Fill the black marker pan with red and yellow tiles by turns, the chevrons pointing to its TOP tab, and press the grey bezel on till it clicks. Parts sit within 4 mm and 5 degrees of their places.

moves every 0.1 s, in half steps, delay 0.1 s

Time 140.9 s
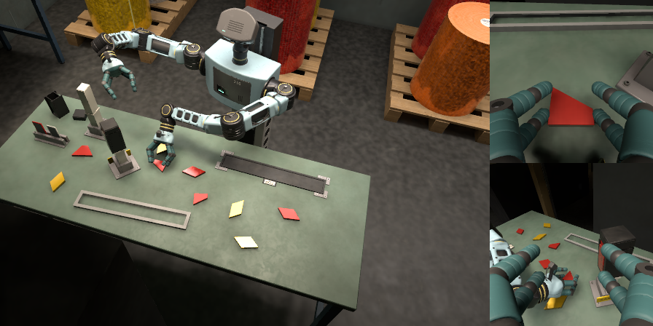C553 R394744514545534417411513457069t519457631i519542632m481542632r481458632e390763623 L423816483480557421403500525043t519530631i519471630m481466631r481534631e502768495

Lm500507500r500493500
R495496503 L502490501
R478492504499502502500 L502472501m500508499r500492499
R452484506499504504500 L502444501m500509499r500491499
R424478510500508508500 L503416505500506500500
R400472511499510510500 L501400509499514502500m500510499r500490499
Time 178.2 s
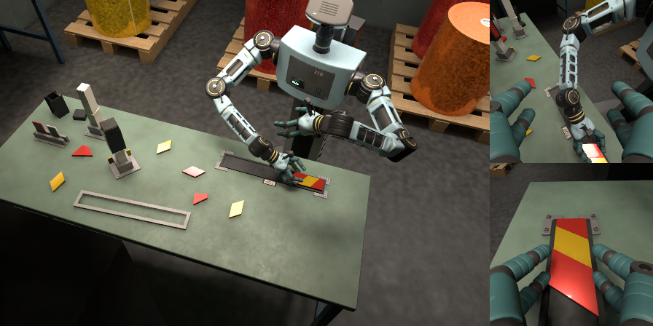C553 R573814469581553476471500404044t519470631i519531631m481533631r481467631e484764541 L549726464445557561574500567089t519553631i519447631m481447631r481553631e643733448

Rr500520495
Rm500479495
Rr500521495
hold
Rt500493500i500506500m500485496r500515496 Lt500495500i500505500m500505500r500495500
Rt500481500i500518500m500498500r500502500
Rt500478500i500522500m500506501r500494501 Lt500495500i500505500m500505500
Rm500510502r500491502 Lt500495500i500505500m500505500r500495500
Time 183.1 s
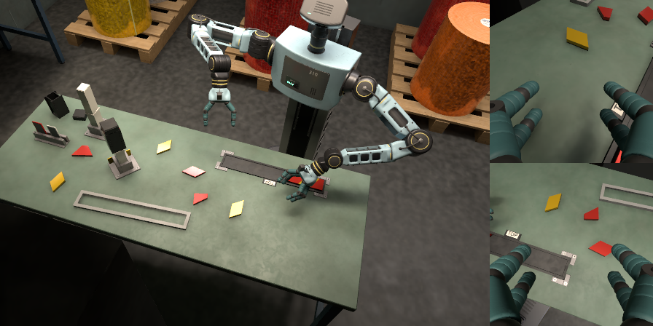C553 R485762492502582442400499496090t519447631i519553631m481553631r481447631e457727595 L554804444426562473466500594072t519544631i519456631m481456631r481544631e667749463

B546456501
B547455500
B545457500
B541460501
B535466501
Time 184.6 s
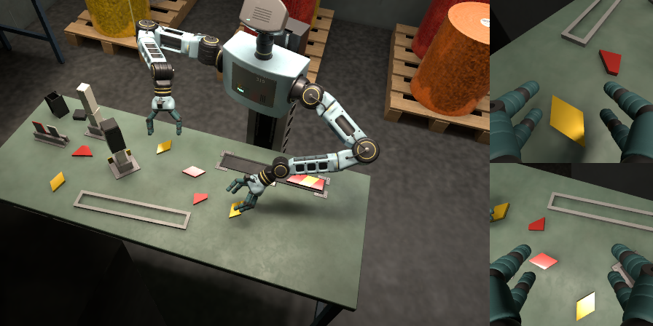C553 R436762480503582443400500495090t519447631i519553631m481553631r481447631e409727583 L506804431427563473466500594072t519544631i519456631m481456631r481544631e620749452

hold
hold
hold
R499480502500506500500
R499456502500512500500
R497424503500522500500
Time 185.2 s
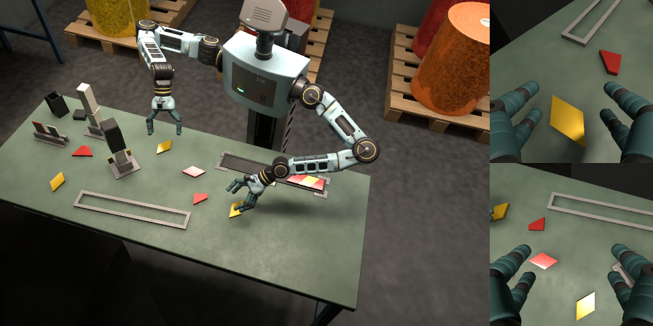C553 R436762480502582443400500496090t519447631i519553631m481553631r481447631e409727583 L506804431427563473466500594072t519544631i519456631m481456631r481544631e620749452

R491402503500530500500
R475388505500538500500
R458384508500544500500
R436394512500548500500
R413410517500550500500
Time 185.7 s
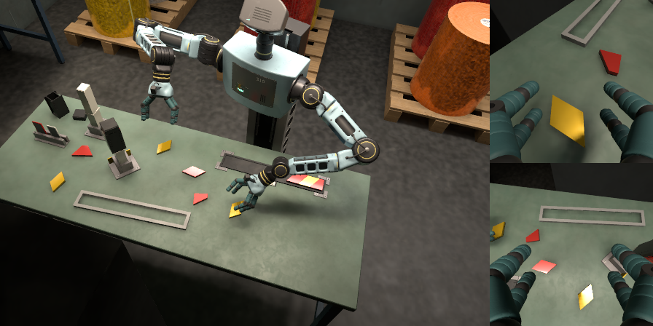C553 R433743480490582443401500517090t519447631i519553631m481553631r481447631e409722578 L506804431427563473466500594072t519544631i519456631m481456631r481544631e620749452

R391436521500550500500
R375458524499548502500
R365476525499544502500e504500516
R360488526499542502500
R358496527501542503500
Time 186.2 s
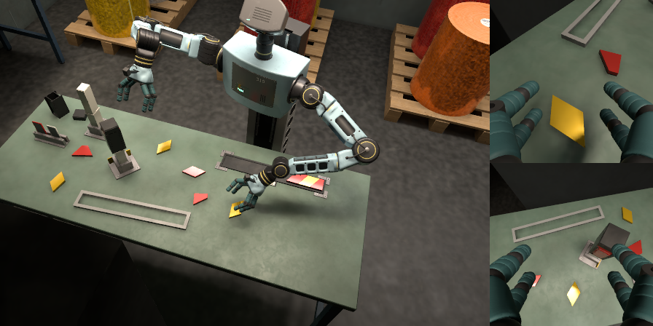C553 R411730484473582449412501548090t519447631i519553631m481553631r481447631e409719578 L506804431427563473466500594072t519544631i519456631m481456631r481544631e620749452

R357500529501542503500
R358502527501540503500
R358502527501540503500
R357502529499540502500
R357502529499540502500
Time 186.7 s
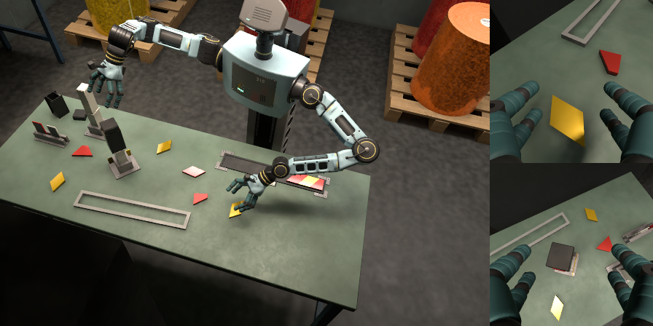C553 R382729489461582459429501570090t519447631i519553631m481553631r481447631e409720579 L506804431427563473466500594072t519544631i519456631m481456631r481544631e620749452

R359506530501542504500
R361512528501542504500e497488470
R366530526501542504500
R373548526501542504500
R390578525501540503500
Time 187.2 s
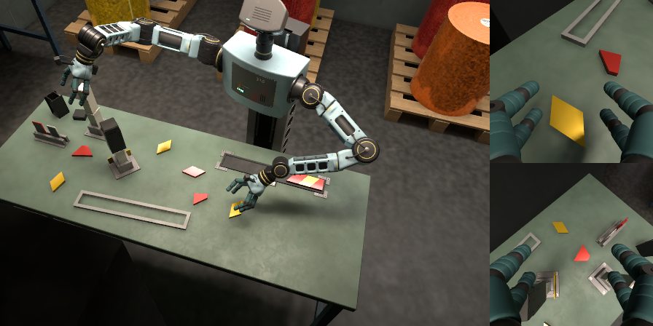C553 R353731495451583472451501587090t519447631i519553631m481553631r481447631e408719574 L506804431427563473466500594072t519544631i519456631m481456631r481544631e620749452

R412600521501538503500
R438620517501532504500
R459632512501528504500
R479638508499524504500
R490642505499520502500
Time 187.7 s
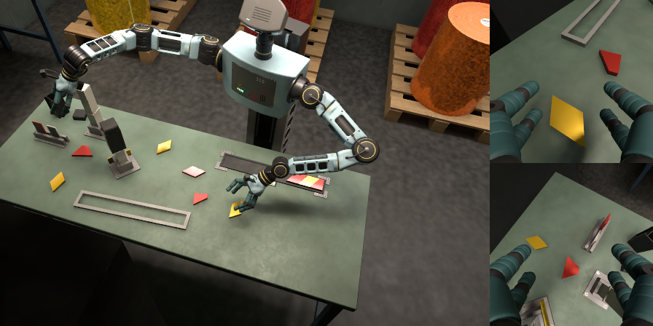C553 R336751499445582486475500597090t519447631i519553631m481553631r481447631e407723569 L506804431427563473466500594072t519544631i519456631m481456631r481544631e620749452

R497642503499518502500
R501642504500518500500
R503642503500518500500
R503640503500516500500
R503630503500514500500e498530466
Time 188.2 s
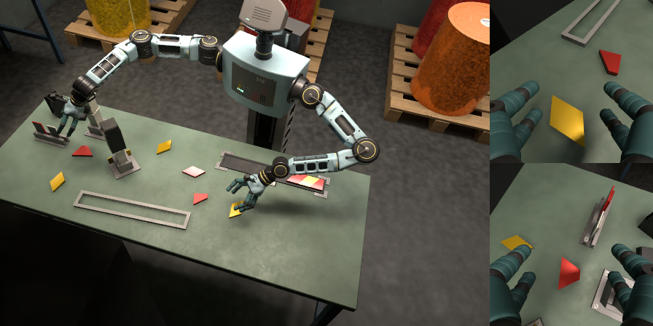C553 R334779499443582494489500599090t519447631i519553631m481553631r481447631e407730567 L506804431427563473466500594072t519544631i519456631m481456631r481544631e620749452

R503616503500514500500
R503594503500512500500
R503570503
R503540503499504502500
hold
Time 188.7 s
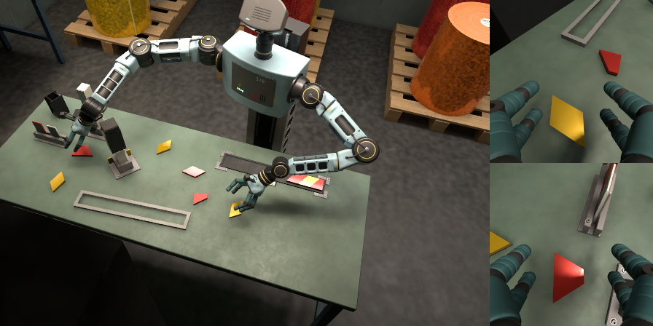C553 R334804500443582499498500600090t519447631i519553631m481553631r481447631e407737561 L506804431427563473466500594072t519544631i519456631m481456631r481544631e620749452

hold
hold
hold
Rt500505500i500495500m500496500r500504500
hold
Rt500505500i500495500m500496500
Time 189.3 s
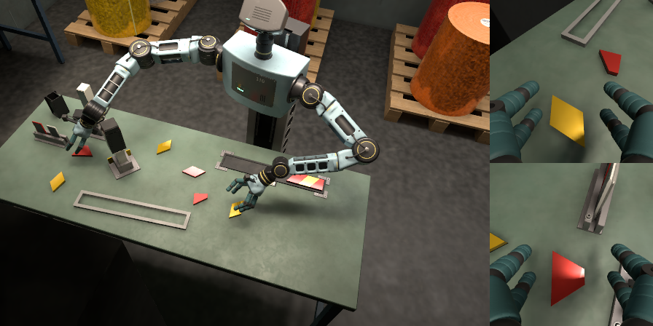C553 R334805500442582499499500600086t519449631i519551631m481552631r481448631e407737561 L506804431427563473466500594072t519544631i519456631m481456631r481544631e620749452

Rt500505500i500495500m500496500r500504500
Rt500504500i500495500m500496500r500504500
Rm500496500r500504500
Ri500498500m500499500r500501500
Rt500507500i500490500m500491500r500509500
R503508499t500501500i500499500m500498500r500502500 L502504501
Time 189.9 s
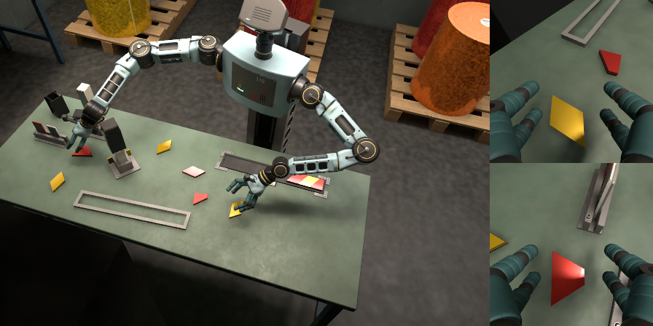C553 R334805500442582499499500600073t519455631i519545631m481546631r481454631e407737561 L506804431427563473466500594072t519544631i519456631m481456631r481544631e620749452

R505522497t500505500i500492500m500492500r500508500 L501516498
R508540496t500497500i500504500m500502500r500498500 L499530496
R508552494m500502500 L498540493500498500500
R508554496 L498544493
R505546497 L499544496
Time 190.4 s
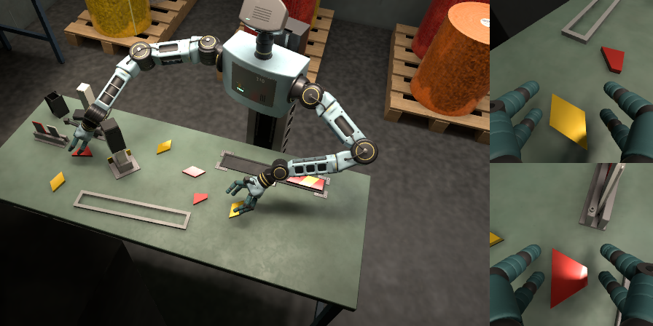C553 R335810499442582499499500600068t519457631i519542631m481542631r481458631e407739559 L506808431427563473465500594072t519544631i519456631m481456631r481544631e619751452

R504532499 L501540498
L502530501
L502522501
hold
hold
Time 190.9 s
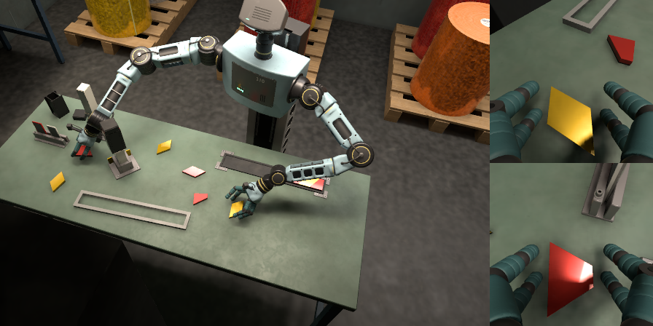C553 R335817499442582499499500600072t519456631i519544631m481544631r481456631e408742557 L505816430427563472465500594072t519544631i519456631m481456631r481544631e617755452

hold
hold
Rt500512500i500488500m500489500r500511500 Lt500488500i500512500m500512500r500488500
hold
Rt500512500i500488500m500489500r500511500 Lt500488500i500512500m500512500r500489500
Rt500503499i500496499m500496499r500504499 Lt500497499i500505499m500506499r500495499
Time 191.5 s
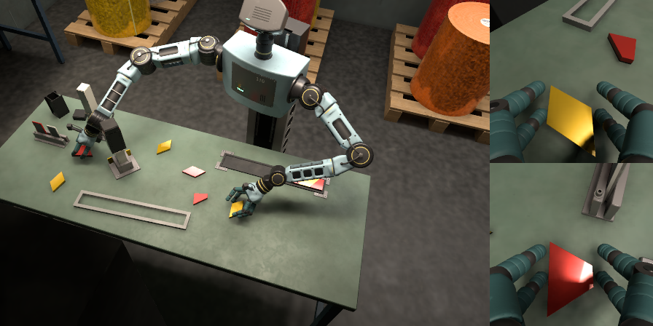C553 R335817499442582499499500600053t519466631i519535631m481536631r481464632e408742557 L505816430427563472465500594053t519534631i519465631m481465631r481535631e617755452

Rt500510498i500485497m500485497r500515497 Lt500491498i500514497m500515497r500485497
Rt500516496i500475493m500474493r500526493 Lt500485496i500524493m500527493r500473493
Rt500519495i500472491m500469491r500531491 Lt500483496i500527492m500530491r500470491
Rt500494501i500507501m500497500r500503500 Lt500505502i500493502m500502500r500497500
R501488503i500517504 L502488501m500502500
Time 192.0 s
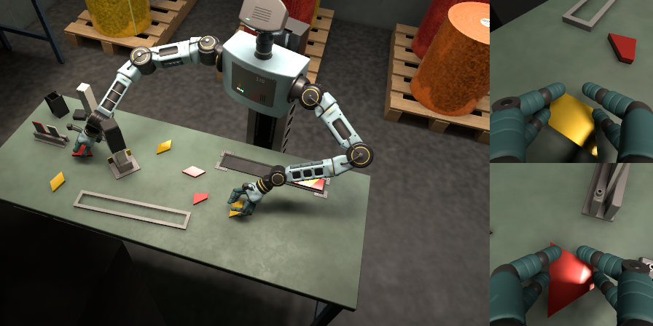C553 R335817499442582499499500600010t519484627i519510625m481532631r481467631e408742557 L505816430427563472465500594012t519517627i519489625m481468631r481533631e617755452

R501468503498500499500t500486504i500520506r500503500 L502470501m500503500r500496500
R501440503m500495500r500505500 L500450506502506501500m500505500
R502412501498498499500r500506500 L497436518500514500500m500506500r500494500
R502388501500494500500m500494500 L491440531500526500500
R502372501500490500500m500493500r500507500 L484454543500536500500m500507500r500493500
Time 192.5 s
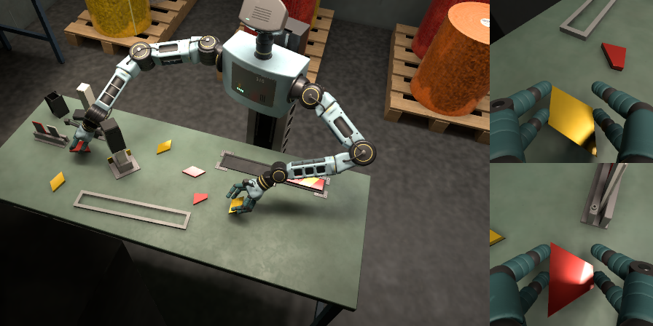C553 R335807499443582498498501600044t519469631i519530631m481534631r481466632e407739560 L505809431426563476469500595044t519530631i519470631m481466631r481534631e618752452

R502364501500488500500r500508499 L480472550500542500500m500508500r500493499
R500358500500486500500m500492499 L479484554501546503500m500508499r500492499
R500356500500484500500r500509499 L478492556501548503500m500509499
R499356502500482500500m500491499 L478494556501550503500r500491499
R501356503500482500500m500490498r500510498 L478498556500550500500m500510498r500490498
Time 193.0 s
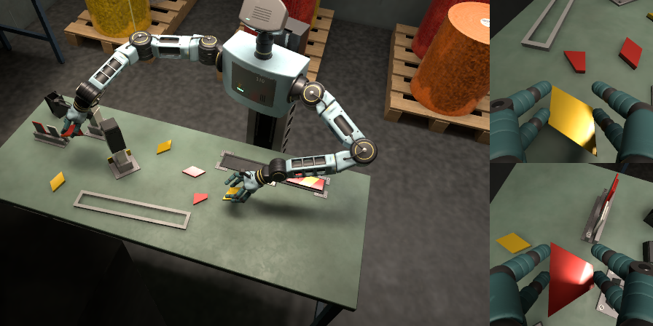C553 R335780498443582493489501599044t519469631i519530631m481534632r481467632e407731567 L501804442422563498498500600044t519530631i519470631m481467632r481534632e617747449

R504358501500482500500e503462505 L478500556500548500500
R509358499502480501500m500489498r500511498e503456497 L478504556500548500500m500511498r500489498
R515358498502480501500e504458495 L480508557500548500500r500489498
R531362495500476500500m500488498r500511498 L481508555499548502500m500512498r500488498
R550368493500472500500r500512498 L482506551499544502500
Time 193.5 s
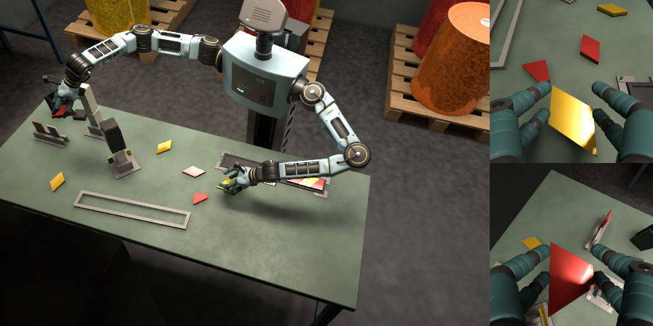C553 R336751498445582485475500597044t519469631i519530631m481533632r481467631e407723569 L496805453426563524531500595044t519530631i519470631m481467632r481533631e611749445

R573386489500466500500m500487498 L484506543502538501500
R596406486500462500500m500487497r500513497 L489506534500528500500m500513497r500487497
R616432484500460500500m500486497 L493504523500518500500
R629456481500460500500r500514497 L498502514500510500500m500514497r500486497
R638476480500460500500m500485497
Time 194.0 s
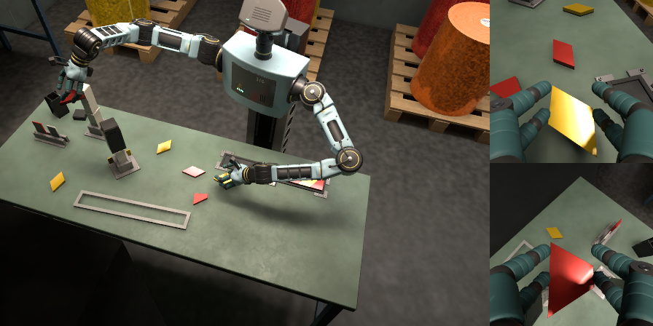C553 R353731495449582472452501588044t519469631i519530631m481533631r481467631e408719573 L493806461433563540551500586044t519530631i519470631m481467631r481533631e605753443

R643490477501460498500r500515497 Lm500515497r500485497
R645496478501460498500m500485497
R645500478501460498500m500484497r500516497 Lm500516497r500484497
R645500478501460498500
R645502478501460496500m500483497r500517497 Lm500517497r500483497
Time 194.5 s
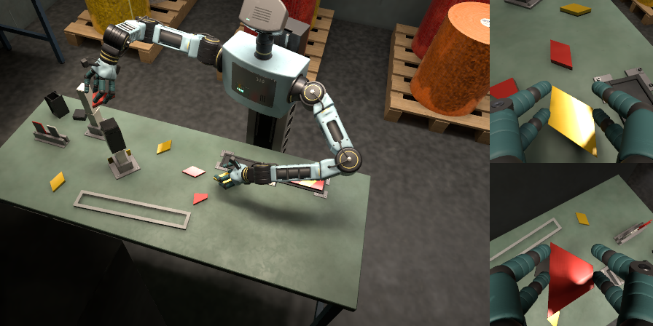C553 R381729490458581459430500571044t519469631i519530631m481533631r481467631e409721579 L493806462434563541552500585044t519530631i519470631m481467631r481533631e604753443

R645502478501460496500e501490496
R644502480501458496500r500518497e502486494 Lr500482497
R644506480501458498500m500482496 Lm500518496r500482496e497496497
R643516479501456498500r500518496
R636534481501454498500m500481496r500519496 Lm500519496r500481496
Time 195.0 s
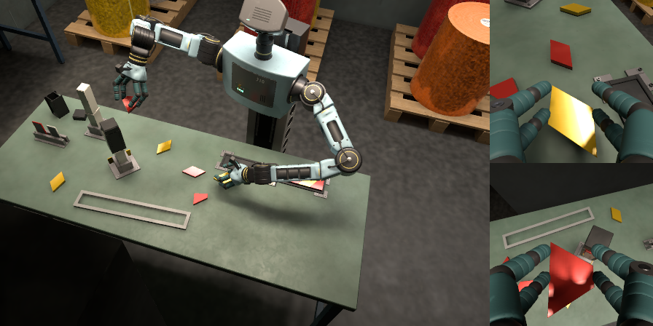C553 R410729485471581450413500549044t519469631i519530631m481533631r481467631e410719579 L493806462434563541552500585044t519530631i519470631m481467631r481533631e604753443

R622554483501450498500
R603578486501450498500m500480496r500520496 Lm500520496r500480496
R583600490499450496500
R559612493499452496500
R539616497499456496500m500479495r500521495 Lm500521495r500479496
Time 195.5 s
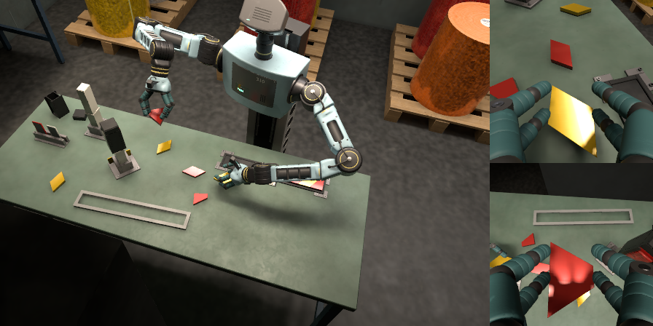C553 R432743481489582443402499518044t519469631i519530631m481533631r481467631e409721579 L493806462434562541552500585044t519530631i519470631m481467631r481533631e604752442

R521604500501464498500 Lr500479495
R512584502501474498500r500522495 Lm500522495r500478495
R506558502500484500500m500478495
R505532504
R503514503500496500500r500523495 Lm500523495r500477495
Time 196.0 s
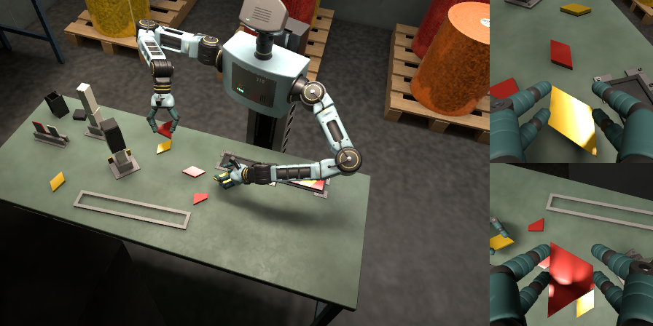C553 R436760481502582442400500497044t519469631i519530631m481533631r481467631e410727584 L493806462434563541552500585044t519530631i519470631m481467631r481533631e604752442

Rm500477494r500523494
Rr500524494 Lm500524494
Rm500476494 Lr500476494
hold
Rr500525494 Lm500525494 B498501500
Rm500475494 Lr500475494 B496502500
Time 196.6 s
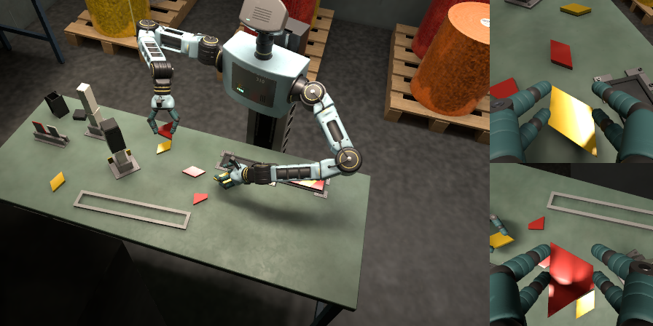C553 R436762481503582443400500496044t519469631i519530631m481533631r481467631e410727584 L493806462434563541552500585044t519530631i519470631m481467631r481533631e604752442

Rr500525493 B494503500
Rm500474493r500526493 Lm500526493r500474493 B495503500
B496503502
Lm500527493 B491507510
Rm500473493r500527493 Lr500473493 B480514523
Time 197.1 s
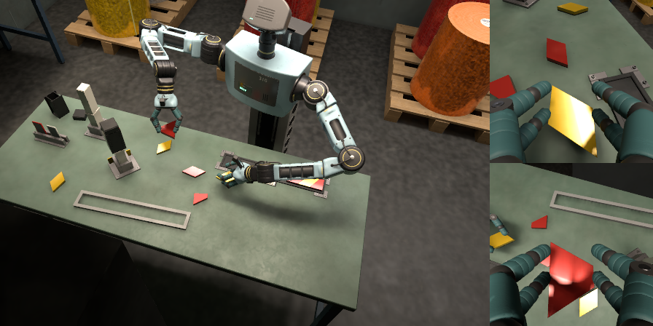C553 R439761482503582442400500495044t519469631i519530631m481533631r481467631e412727585 L496806463433563541552500585044t519530631i519470631m481467631r481533631e606752444

B467523537
Rr500527492 B457529547
Rm500472492r500528492 Lm500528492r500472492 B451533553
B451533554
Lm500529492 B455530550
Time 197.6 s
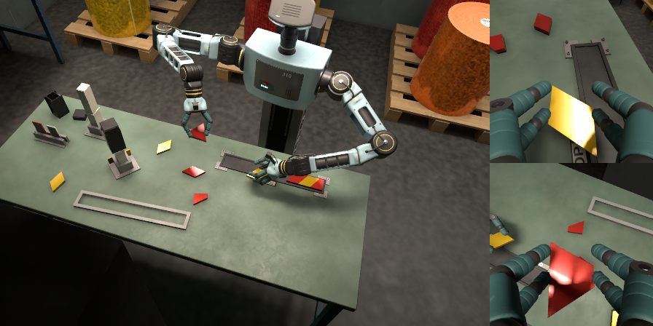C553 R472761479511582444402500480044t519469631i519530631m481533631r481468631e427727577 L532806468428562530538500592044t519530631i519470631m481467631r481533631e639752463

Rm500471492 L494500498r500471492 B464524541
Rr500529492 B475517528
Rr500529491 Lr500471491 B489508513
Rm500470491 Lm500530491r500470491
Rr500530491
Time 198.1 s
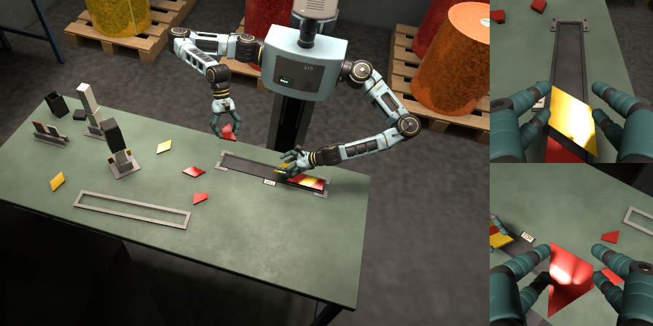C553 R495761479517582445405500470044t519469631i519530631m481533631r481468631e442727571 L555806475425562522528500596044t519530631i519470631m481468631r481533631e666753485

hold
Rm500469491 Lm500531491r500469491
Rr500531490
Rm500469490 Lm500531490r500469490
Rm500468490 Lr500468490
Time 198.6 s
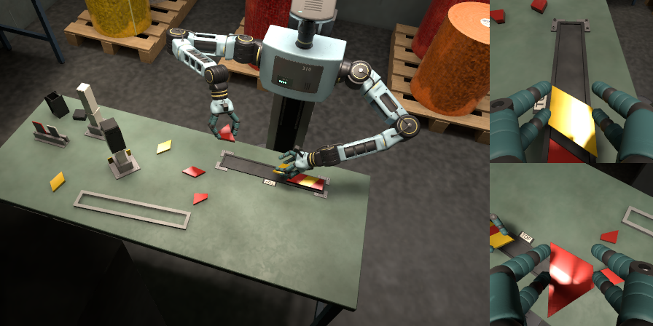C553 R494761479517582445405500470044t519469631i519530631m481532631r481468631e442727571 L554806475425562522528500596044t519530631i519470631m481468631r481533631e666752485

Rr500532490 Lm500532490
hold
Rr500532489 Lr500467489
Rm500467490r500533489 Lm500533490
Rm500467489 Lm500533489
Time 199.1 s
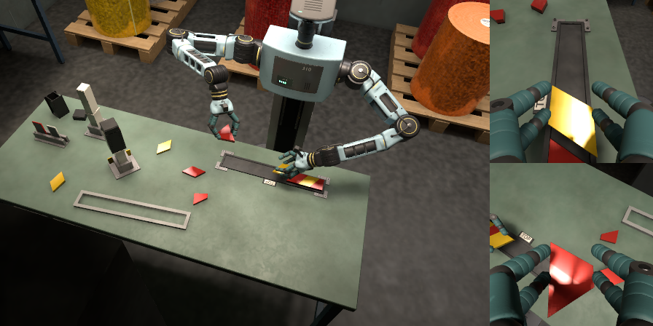C553 R494761479517582445405500470044t519469631i519530631m481532631r481468631e442727571 L554806475425563522528500596044t519530631i519470631m481468631r481533631e666752485

L502500501
Rm500466489 L507510498r500466489
Rr500534488 L514522494m500534489r500466488
L516532495
Rm500466488 L512536495r500465488
Rm500465488 L511532497m500534488
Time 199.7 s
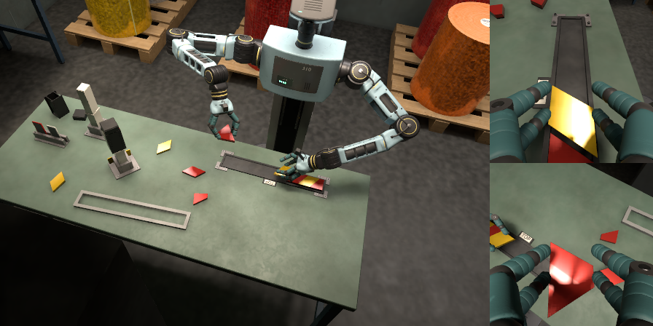C553 R494761479517582445405500470044t519469631i519530631m481532631r481468631e442727571 L556810474425562522529500596044t519530631i519470631m481468631r481533631e666753485

Rr500535488 L509524499m500535488
Rr500535487 L509518499r500464487
L506514500
Rm500464488r500536487
Rm500464487
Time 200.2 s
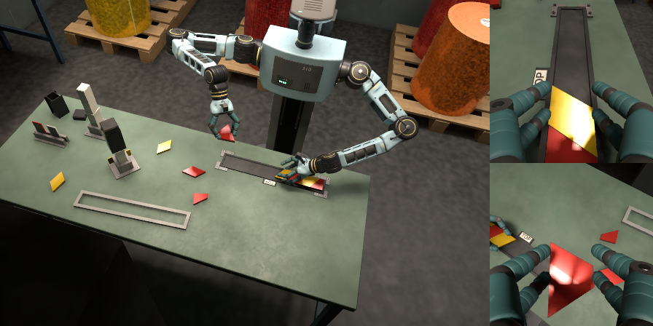C553 R494761479517582445405500470044t519469631i519530631m481532631r481468631e442727571 L557814473425562523528500596044t519530631i519470631m481468631r481532631e666755486

Lm500536487r500463486
Rm500463487
Rr500537486
Lm500537487
Rm500463486 Lt500511500i500489500m500527492r500472491
Rm500462486 Lt500523500i500477500m500514499r500484498
Lm500511500r500488499
Rr500538486 Lm500507500r500492500
Lm500503500r500495500
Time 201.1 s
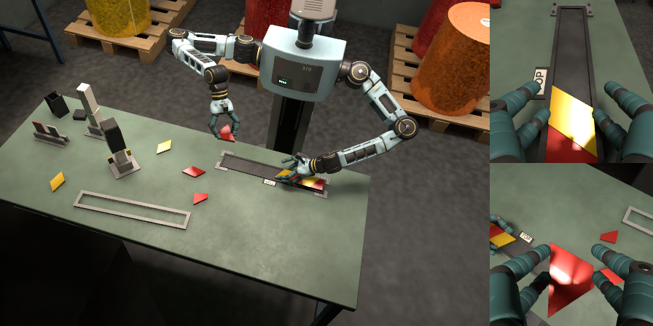C553 R494761479517582445405500470044t519469631i519530631m481532631r481468631e442727571 L558815473425562522528500596079t519549632i519454632m481467632r481533632e666755486

Rm500461485r500538485 L499502502m500499501r500498501
Lm500495501r500502501
Lm500491501r500505501
Rr500539485 Lm500488500r500508500
Rm500460485 Lm500486499r500513499
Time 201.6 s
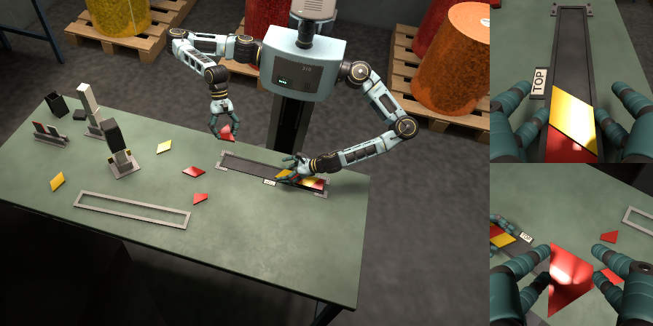C553 R494761479517582445405500470044t519469631i519530631m481532631r481468631e442727571 L558815473425563522528500596090t519553631i519447631m481464633r481536633e666755486

Lm500486498r500514498
Lr500512498
R508504502500498500500m500460484 L501490503
R518514501500492500500r500540485 L501472503
R534528500500482500500 L503448499498496499500
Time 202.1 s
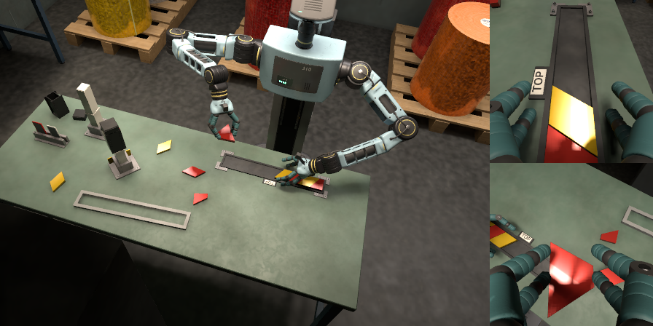C553 R494762479517582445405500470044t519469631i519530631m481532631r481468631e442727571 L557815473425563522528500596090t519553631i519447631m481448631r481552631e666755486

R551542499500472500500 L506422494498492499500
R568554498500464500500r500540484 L514416483499484502500
R578564497500460500500 L522428469499472502500
R587570497500456500500 L529450459501462503500
R589574498498454499500 L536466452500454500500
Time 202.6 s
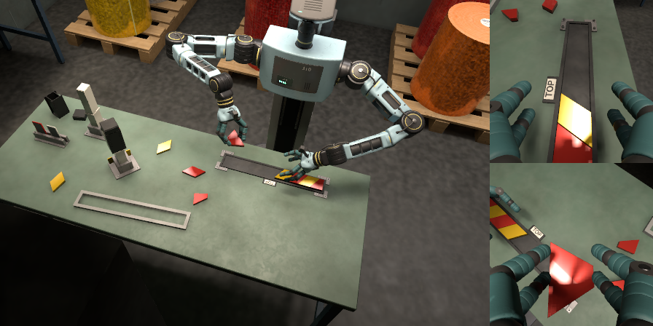C553 R504770478527582450412500453044t519469631i519530631m481532631r481468631e442729565 L559802471424563516521500598090t519553631i519447631m481447631r481553631e671749488

R590574499498452499500 L537472449499452502500
R590574499498452499500 L537474449499452502500
R590576499500452500500e519518418 L536476452499454502500
R589576498500452500500e526522416 L533478456499456502500
R589576498500452500500 L529480461499462502500
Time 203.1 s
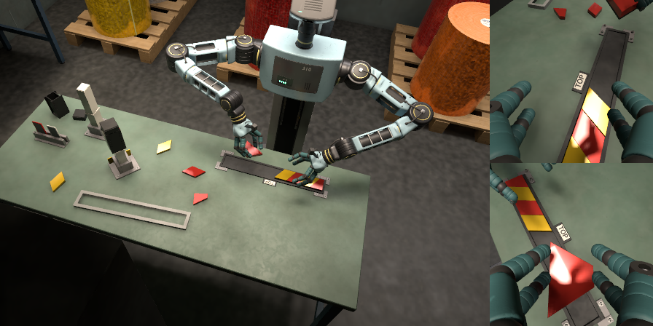C553 R523786477542582461432500427044t519469631i519530631m481532631r481468631e444733551 L566795460422562491488500599090t519553631i519447631m481447631r481553631e678743494

R588574500500452500500 L522484469499470502500
R586572499498454499500 L517488480499480502500
R578566499498458499500
R567556500498464499500
R552544501500472500500
